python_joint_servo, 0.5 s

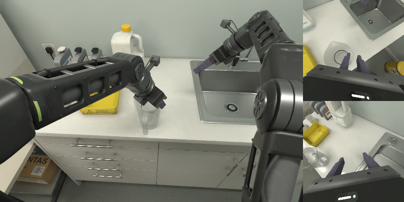R joints -27 35 -48 66 39 71 108, 669 -182 206, 36 45 -82, 78 -63 0, 70. L joints 76 -12 101 116 0 40 158, 476 0 175, 41 -30 -86, -69 -72 -8, 26. Torso joints 535. Camera 52 4 634, 68 4 -73, 5 -100 0
right.servo_j([-0.471, 0.606, -0.830, 1.146, 0.679, 1.246, 1.876])
right.gripper.move(0.070)
left.servo_j([1.321, -0.211, 1.770, 2.027, 0.005, 0.703, 2.764])
left.gripper.move(0.026)
torso.move(0.535)

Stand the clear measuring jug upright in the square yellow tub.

right.servo_j([-0.472, 0.606, -0.830, 1.145, 0.679, 1.246, 1.878])
left.servo_j([1.329, -0.214, 1.774, 2.036, 0.012, 0.692, 2.756])
